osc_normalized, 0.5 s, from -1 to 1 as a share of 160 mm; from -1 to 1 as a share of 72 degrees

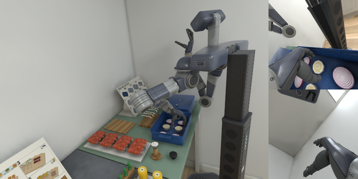R 334 -154 631, 66 13 74, -70 -27 67, 96, tips 15 -12 123, 21 106 124, 4 106 125, -13 107 122, -28 104 102. L 194 145 54, 0 0 -100, 43 90 0, 71, tips 15 -4 125, 24 -90 126, 6 -89 126, -10 -41 66, -21 -40 59. Base. Camera -374 971 694, 73 -60 -33, -66 -74 -13

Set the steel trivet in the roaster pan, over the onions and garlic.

[0.000, 0.000, 0.000, 0.000, 0.000, 0.000, -1.00, 0.000, 0.000, 0.000, 0.000, 0.000, 0.000, 0.000, 0.000, 0.000, 0.000, 0.000, 0.000, 0.000, 0.000, 0.000, -0.002, -0.002, 0.312, 0.000, 0.000, 0.000, -0.48, 0.000, 0.000, 0.000, 0.000, 0.000, 0.000, 0.000, 0.000, 0.000, 0.000, 0.000, 0.000, 0.000, 0.000, 0.000, 0.000, 0.000, 0.000]
